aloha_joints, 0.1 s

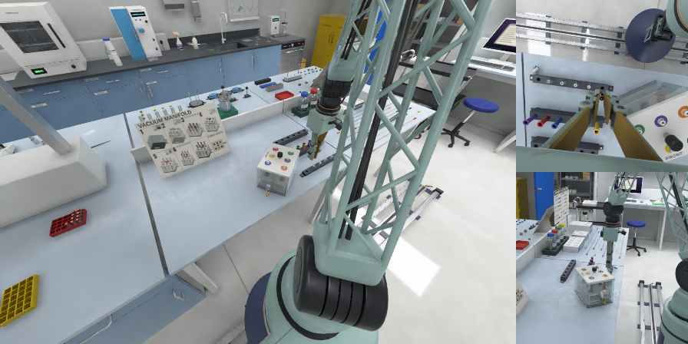R joints 45 27 127 0 25 -46, 442 -412 145, 1 -1 -100, -1 100 -1, 11. Torso joints 159. Base. Head -33 48. Camera 46 168 727, 57 -36 -74, -54 -84 0
[0.786, 0.467, 2.221, -0.001, 0.442, -0.799, 0.06, 0.159, 0.000, 0.000, 0.000, -0.568, 0.835]

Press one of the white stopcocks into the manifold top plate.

[0.779, 0.401, 2.187, -0.005, 0.551, -0.759, 0.00, 0.159, 0.000, 0.000, 0.000, -0.567, 0.835]
